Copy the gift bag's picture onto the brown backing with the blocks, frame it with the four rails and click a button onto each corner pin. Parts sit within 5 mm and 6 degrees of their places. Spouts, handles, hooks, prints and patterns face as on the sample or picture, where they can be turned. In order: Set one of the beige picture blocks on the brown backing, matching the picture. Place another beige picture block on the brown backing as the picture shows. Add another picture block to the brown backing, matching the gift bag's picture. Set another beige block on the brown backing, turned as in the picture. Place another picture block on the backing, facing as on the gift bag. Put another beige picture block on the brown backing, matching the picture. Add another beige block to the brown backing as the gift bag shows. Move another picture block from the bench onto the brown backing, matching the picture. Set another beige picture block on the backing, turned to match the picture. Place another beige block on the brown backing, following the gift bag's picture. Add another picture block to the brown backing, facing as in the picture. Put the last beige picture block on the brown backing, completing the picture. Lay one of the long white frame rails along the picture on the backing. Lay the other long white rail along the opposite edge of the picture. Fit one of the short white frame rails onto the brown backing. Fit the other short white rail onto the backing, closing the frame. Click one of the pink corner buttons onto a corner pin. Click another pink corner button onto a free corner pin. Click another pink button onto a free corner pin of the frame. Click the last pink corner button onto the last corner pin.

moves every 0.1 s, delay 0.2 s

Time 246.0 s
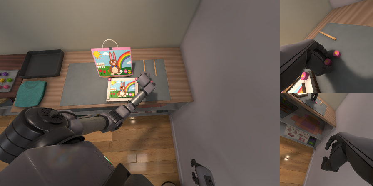C569 R581683201500600500515499599013t516527609i523566609m505544574r489540566l473538559e554605105 L515701357500600500478500403033t515477624i523429626m505429626r489460566l473462559e465647265 E541569

Lt500495500i499506500m500506500
Lt500496500i499506500m500506500
Lt500496500i499507500m500506500
Lt500499499i500503499m500501499
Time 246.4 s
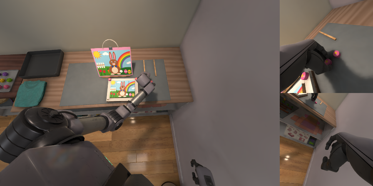C569 R581683201500600501515499599013t516527609i523566609m505544574r489540566l473538559e554605105 L515701357500600500478500403021t515472624i522436626m505435626r489460566l473462559e465647265 E541569

Lt501494499i500503499m500502499
Lt501489497i500504498m500503498r500500497l500500498
L500498500t501486497i500506498m500505498
L500487500t501488497r500500497l500500497
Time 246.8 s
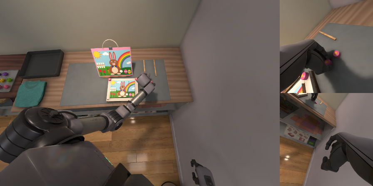C569 R581683201500600500515499599013t516527609i523566609m505544574r489540566l473538559e554605105 L515701357500600500478500403018t515472625i522439626m505438625r489460566l473462559e465647265 E541569

L500475500t501488497i499507498m500506498r500500497
L500466500l500500498
L496464498500498500500r500500497l500500498
L480471489500493500500
